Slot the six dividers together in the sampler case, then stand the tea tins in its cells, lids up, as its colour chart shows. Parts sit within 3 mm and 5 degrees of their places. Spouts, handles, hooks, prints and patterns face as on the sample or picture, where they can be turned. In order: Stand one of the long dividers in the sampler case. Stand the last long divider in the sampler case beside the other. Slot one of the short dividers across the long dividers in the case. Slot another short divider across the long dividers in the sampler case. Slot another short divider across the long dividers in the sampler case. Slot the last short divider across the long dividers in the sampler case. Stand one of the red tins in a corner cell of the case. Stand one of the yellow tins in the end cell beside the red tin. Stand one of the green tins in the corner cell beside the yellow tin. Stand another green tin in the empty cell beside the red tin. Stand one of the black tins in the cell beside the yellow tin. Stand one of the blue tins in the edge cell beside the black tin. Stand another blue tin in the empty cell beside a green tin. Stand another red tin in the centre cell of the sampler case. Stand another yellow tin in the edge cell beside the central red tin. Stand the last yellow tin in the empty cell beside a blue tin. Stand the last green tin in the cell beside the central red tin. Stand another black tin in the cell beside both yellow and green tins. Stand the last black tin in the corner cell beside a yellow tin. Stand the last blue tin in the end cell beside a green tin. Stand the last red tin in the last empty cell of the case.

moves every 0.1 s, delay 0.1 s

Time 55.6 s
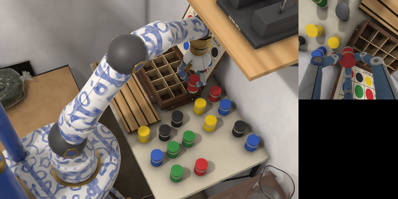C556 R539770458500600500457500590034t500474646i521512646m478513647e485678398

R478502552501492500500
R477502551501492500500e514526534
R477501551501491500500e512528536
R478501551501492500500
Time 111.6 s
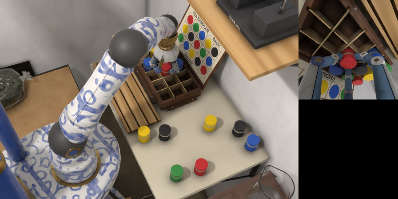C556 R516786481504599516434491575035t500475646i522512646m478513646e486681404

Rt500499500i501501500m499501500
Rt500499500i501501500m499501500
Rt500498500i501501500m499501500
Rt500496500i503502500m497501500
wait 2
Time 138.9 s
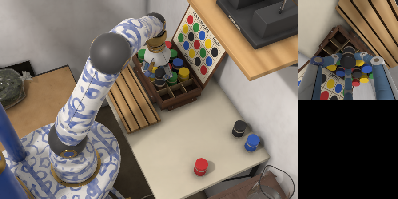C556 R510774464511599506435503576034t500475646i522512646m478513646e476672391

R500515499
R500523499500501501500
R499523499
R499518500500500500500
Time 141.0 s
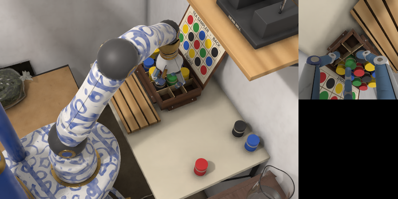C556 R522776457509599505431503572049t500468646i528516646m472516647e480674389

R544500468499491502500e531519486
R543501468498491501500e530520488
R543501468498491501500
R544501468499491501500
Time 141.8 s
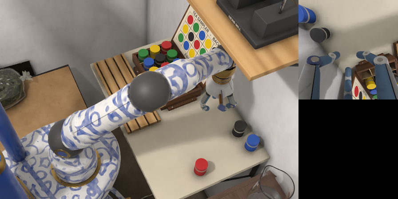C556 R560776432502600503414501552049t500468646i528516646m472516647e499686375

R541503470499492501500
R537507473499493500500
R527510480499495500500
R514512489
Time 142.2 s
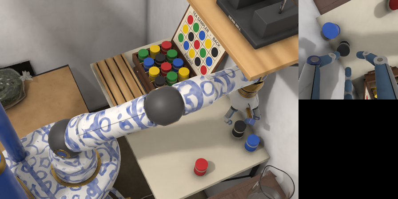C556 R578778420500600501409500542049t500468646i528516646m472516647e508696372

R504510495
hold
hold
hold
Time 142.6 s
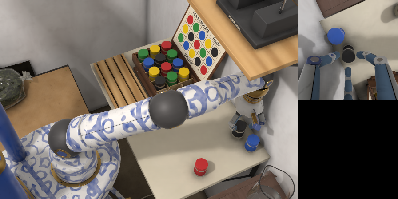C556 R580781419500600501409500541049t500468646i528516646m472516647e511700372

R498508499
R498515499500500499500t500502500i498499500m503499500
R498515499t500504500i496498500m505498500
R498510499
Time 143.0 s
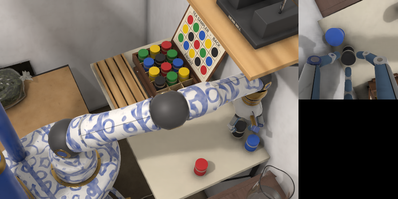C556 R580785418501600500409501541047t500469646i527516646m473516647e511701372

Rt500504500i496498500m504497500
Rt500504500i496498500m504497500
R499500499t500504500i496498500m504497500
Rt500502499i496498499m505497498
Rt500510496i486492494m515491493
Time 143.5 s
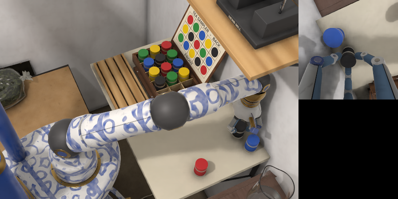C556 R580787418501600501409501541037t500473647i523514647m477513647e512701372

R498499499t500518492i477486487m524486486
R498494499t500521491i474485485m526485485
R498486500
R495473503500503500500t500520491
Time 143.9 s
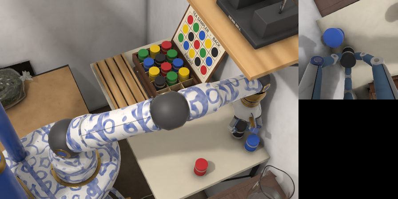C556 R580786418501600501409501541034t500474646i522512646m479512646e511701372

R490464508500505500500i475486486e497495510
R478468520500508500500
R468481530500510500500
R461491538500511500500
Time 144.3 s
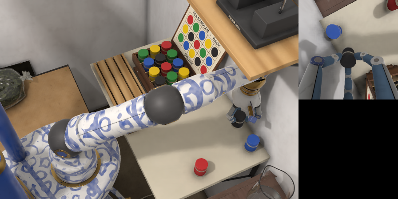C556 R576774423501600500412501547034t500475646i522512646m479512646e507695374

R459496539501512501500
R459498539501512501500
R459498540501511501500
R461499542500511500500
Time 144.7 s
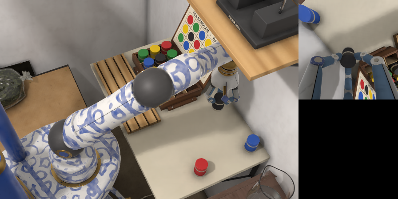C556 R559771439501600500421501561034t500475646i522512646m479512646e500687380

R463499542500511500500
R467501541501510500500e503507527
R472503536501508501500
R481506525501505501500
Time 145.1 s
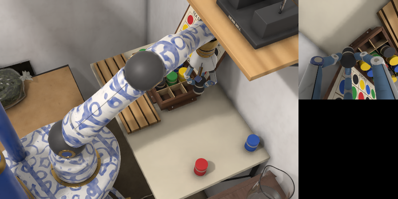C556 R544771457502600500432501573034t500475646i522512646m479512646e496684390

R489508514
R495505504
R498502499
hold
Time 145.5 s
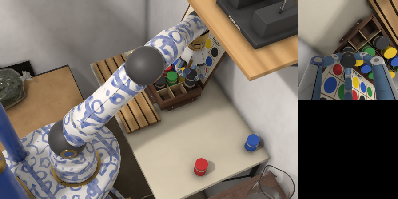C556 R538773464501600501435500576034t500475646i522512646m479512646e496686394

R499500499
R499500499
R499505499499500499500
R499511499
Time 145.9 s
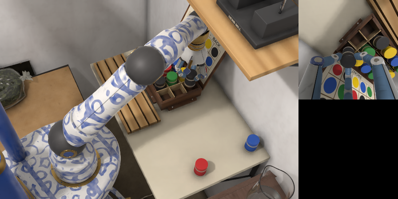C556 R538774464501600501435500576034t500475646i522512646m479512646e496686394

R499519499
R499524499
R499521500
R499514499t500515493i481490490m519488490
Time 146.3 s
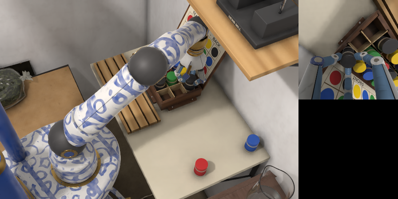C556 R539782464501600500435501576034t500475646i522512646m479512646e498688396

R499508499t500505498i493496497m507496497
R499505499t500499500i501500500m499500500
Rt500499500i501500500m499501500
Rt500499500i501501500m499501500
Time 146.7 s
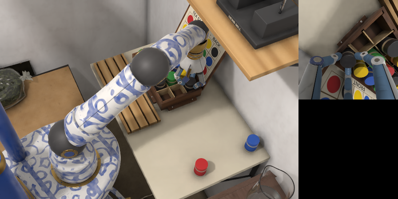C556 R539785464501600500435501576038t500473646i523513646m477513646e499689397

Rt500498500i502501500m499501500
Rt500495500i504503500m495503500
Rt500495500
Rt500497500i503502500
R499498499
R499491499
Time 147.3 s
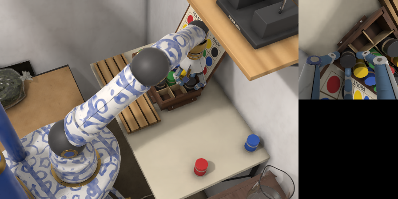C556 R539785464501600500435501576048t500467646i527516646m472516647e499689397

R500484497
R506478488
R514477477500500499500
R522484465
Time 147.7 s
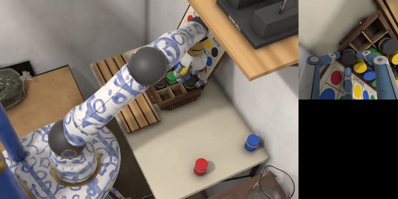C556 R540779463502600500435501576049t500467646i528516646m472516647e497687395

R528494457501500498500
R532500453501500498500
R534501453501500498500e514510479
R535501454501500497500e516513480
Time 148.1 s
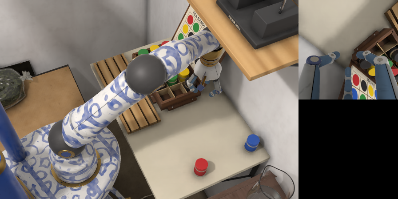C556 R552775447504600501435502576049t500467646i528516646m472516647e497685385

R535502454502500497500
R535501455502500497500
R535502455501500497500
R536502456501500497500
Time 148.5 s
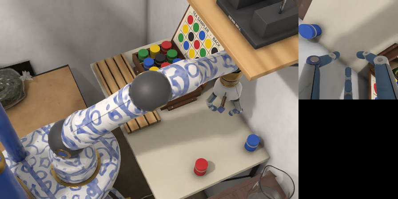C556 R567776428507600504435502576049t500467646i528516646m472516647e500687375

R535502456501500497500
R533504458
R528507463501500498500
R518510476
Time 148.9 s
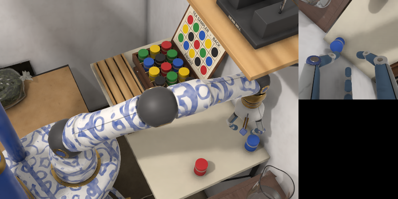C556 R583776411510599505435503576049t500467646i528516646m472516647e505693368

R508510487
R502507495
hold
hold
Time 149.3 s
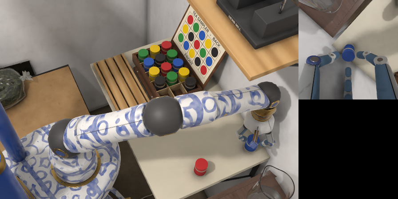C556 R589780404511599506435503576049t500467646i528516646m472516647e507697365

hold
hold
R499511501
R500520502t500502500i498499500m502499500
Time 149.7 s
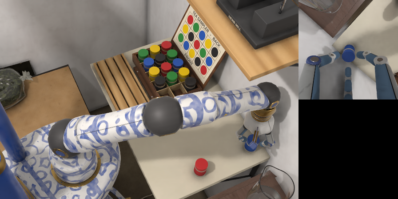C556 R589780404511599506435503576049t500467646i528516646m472516647e507697365

R500519502t500504500i496498500m504498500
R500511500m504498500
R499505499t500504500i496498500m504498500
Rt500504500i497498500m504498500
